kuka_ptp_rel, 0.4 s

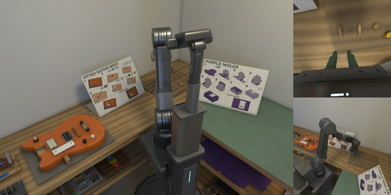R joints 19 28 95 0 58 -34, 448 -204 976, 0 1 -100, 25 -97 -1, 29. Torso joints 453. Base. Camera -783 451 1869, 75 -31 -59, -40 -91 -4

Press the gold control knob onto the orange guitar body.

PTP_REL {A1 7.86, A2 8.03, A3 -13.39, A4 -0.02, A5 5.35, A6 -7.86}
